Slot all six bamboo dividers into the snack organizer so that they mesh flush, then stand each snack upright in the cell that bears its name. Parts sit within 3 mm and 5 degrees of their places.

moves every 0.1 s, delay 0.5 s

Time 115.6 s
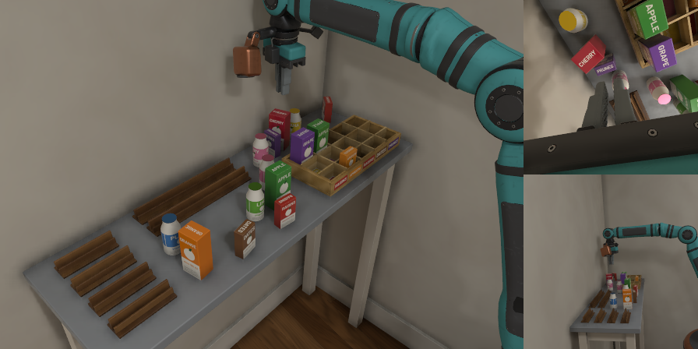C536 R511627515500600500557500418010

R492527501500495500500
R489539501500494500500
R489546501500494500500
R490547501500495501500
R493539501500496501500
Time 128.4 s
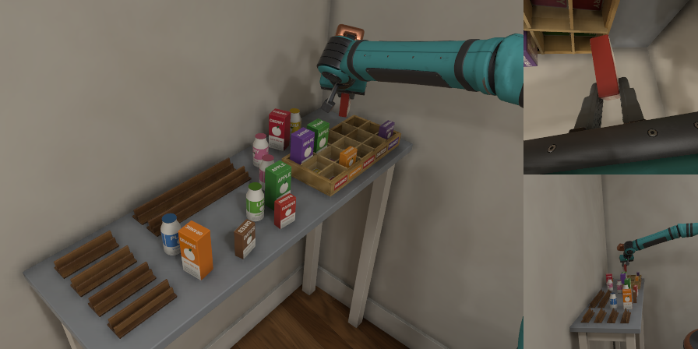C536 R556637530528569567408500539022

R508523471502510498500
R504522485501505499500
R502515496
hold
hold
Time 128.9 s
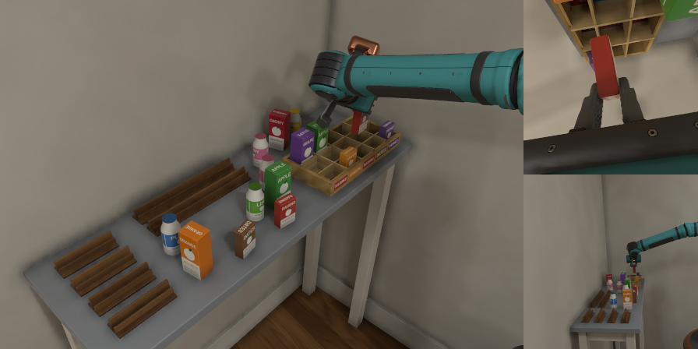C536 R562639506549565558423501564022

hold
hold
hold
hold
hold
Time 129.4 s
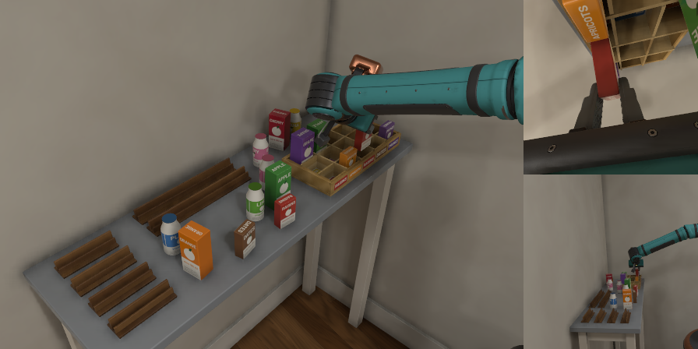C536 R563645503552564557426501567022

hold
R501511499
R500522499
R500530499
R500527499
R501521499
R501514499
R501509500
hold
R501501500
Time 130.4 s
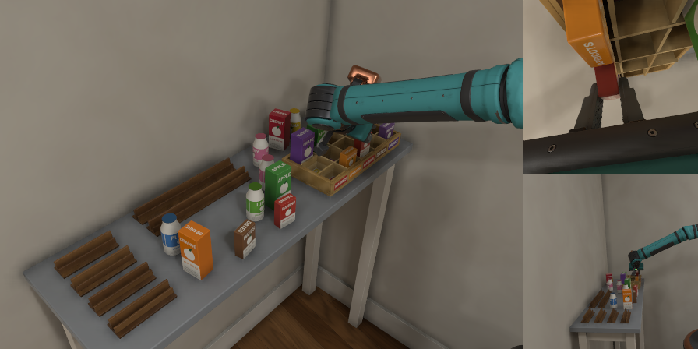C536 R563654503552564557426501567022

R501501499500500500510
hold
hold
hold
hold
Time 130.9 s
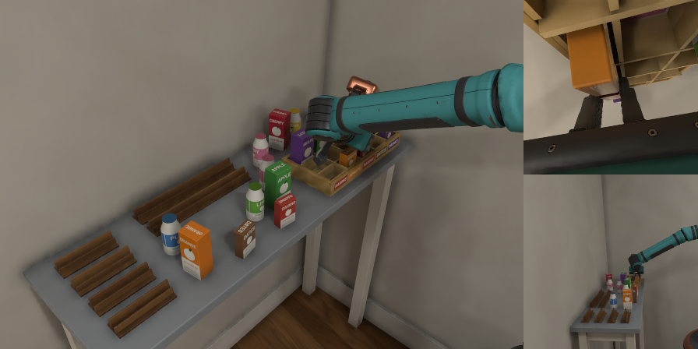C536 R563658503552564557426501567022

hold
R498484498499500501500
R495470494498501502500
R486459484495501506500
R477460472492501509500
R466469461489501513500
R460480454487502515500
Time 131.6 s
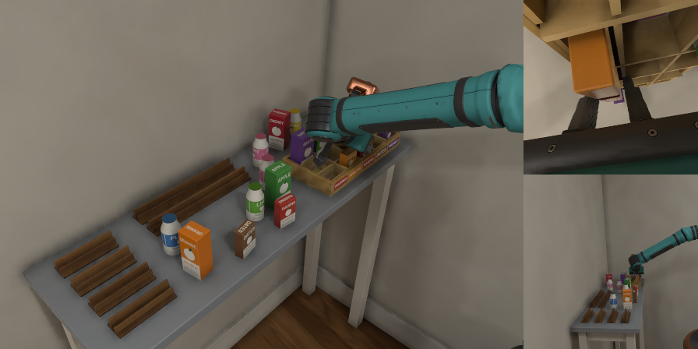C536 R563659503552564556426501567032

R456489450485502516500
R454492449485502516500
R454493448484502516500
R454493448484503516500
R455495449484503516500
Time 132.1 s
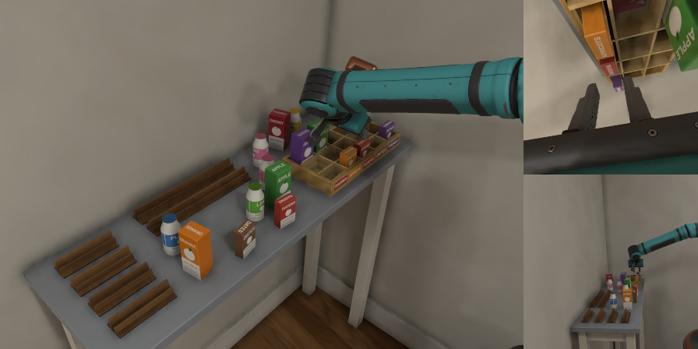C536 R554643492545575548427499569032

R455497449484503516500
R455501449484502516500
R457506451484502516500
R462517456486502514500
R469527464488502511500
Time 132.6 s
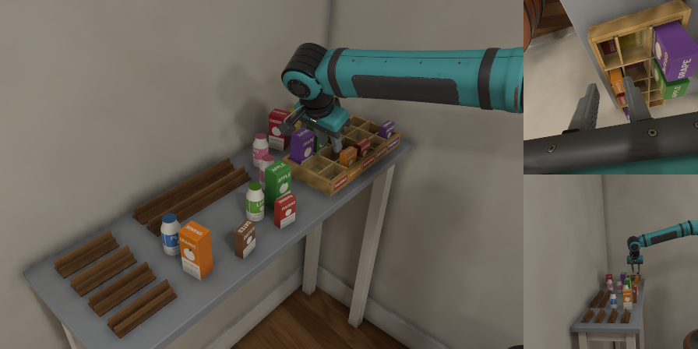C536 R533640470526593528430498571032

R480531477492502507500
R491528489
R499518497
hold
hold
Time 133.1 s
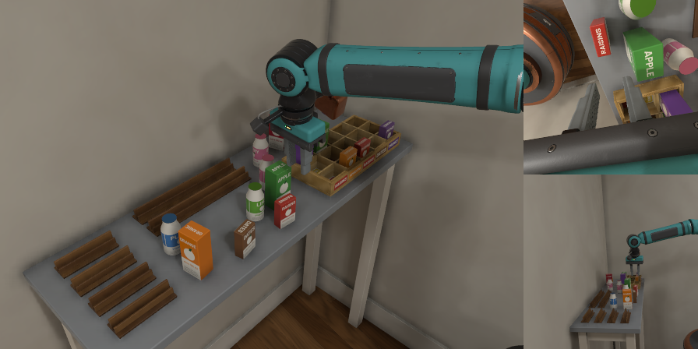C536 R515643449505600505433499574032

R501499500
hold
R501501500
R501509500500501501500
R501518501500502501500
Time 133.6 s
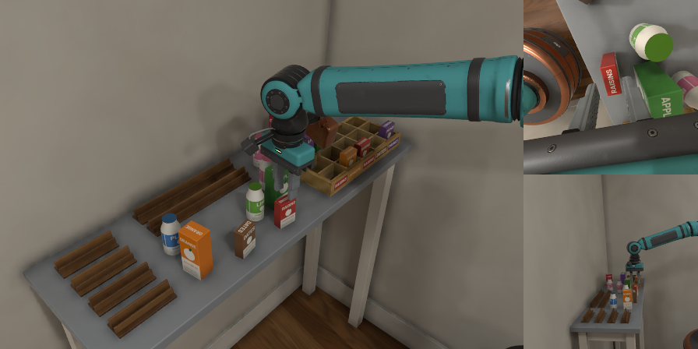C536 R511652444500600500434500575032

R501521501
R501517500500501500497
R501510499
R501505499
R501501500500500500497
hold
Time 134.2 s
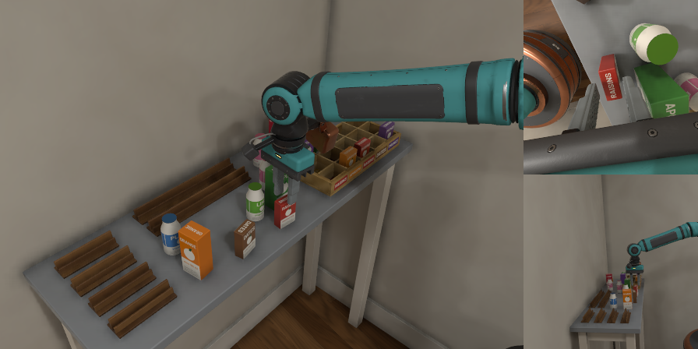C536 R511658445500600500435500576032

R501499500500500500497
hold
R502499499500500500497
hold
R501498499500500500497
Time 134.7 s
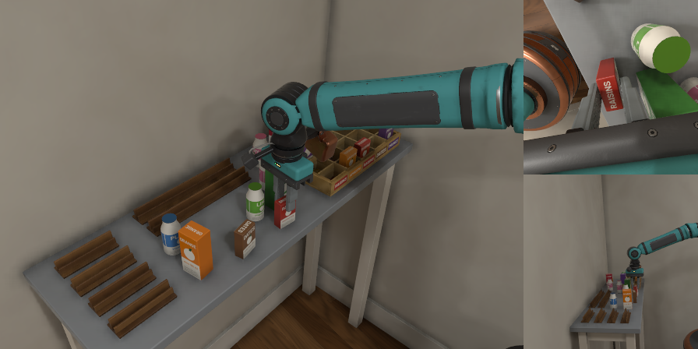C536 R510661445500600500435500576026

R501498500
hold
R501499500500500500497
hold
R501497500
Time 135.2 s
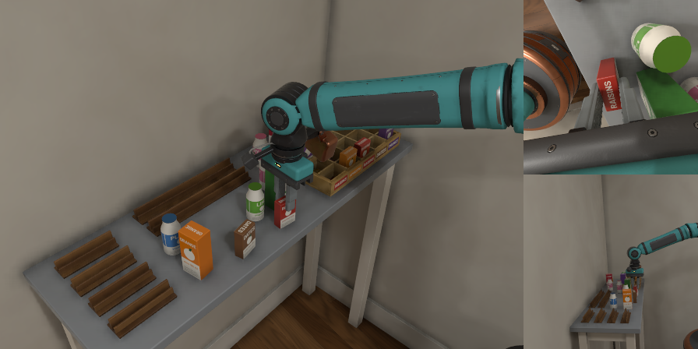C536 R511661445500600500435500576021

R502485500
R503472501
R506457505500499501500
R511450511
R520452521500498500500
R528462529500497500500
R535478537500496500500
R539491541500496500500
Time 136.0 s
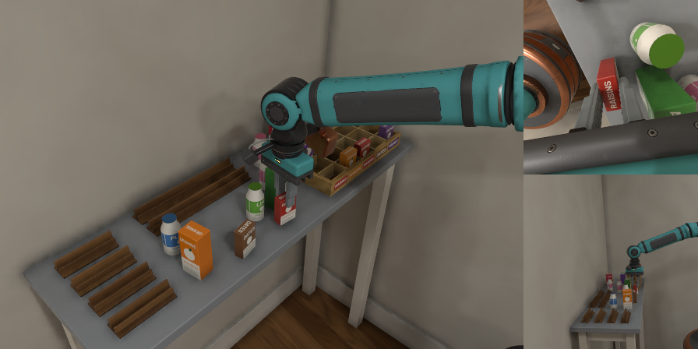C536 R511655445500600500435500576021

R540503543501496499500
R540510543501496499500
R538513541501496500500
R536513538500496500500
R528512530
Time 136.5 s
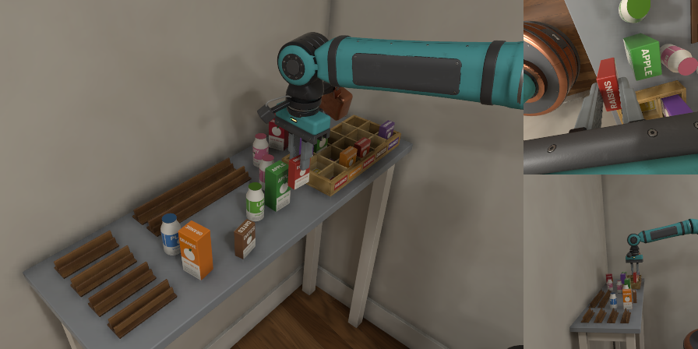C536 R521639457500600500432500573021

R520511521501498499500
R510507510
hold
R501500500
hold
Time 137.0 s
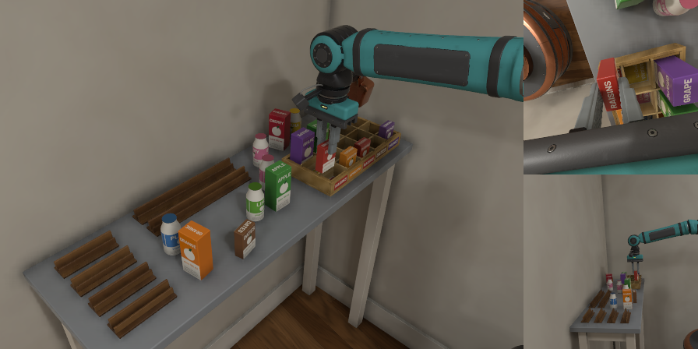C536 R538643475500600499427500569021

hold
R500510499
R500522498
R500529499
R501527499
R501520499500500501500
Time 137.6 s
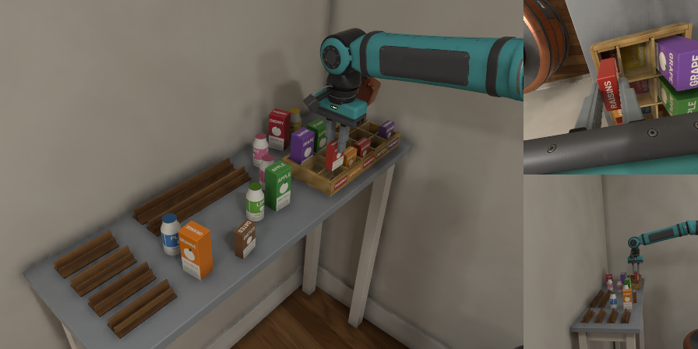C536 R541646479501600500427500568021

R501514499
R501508499
R500504500500500500500
hold
R500500499500500500511
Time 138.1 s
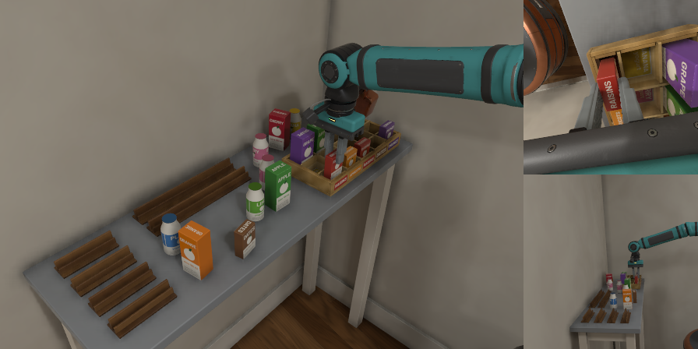C536 R541656479501600500427500568021

hold
hold
hold
hold
hold
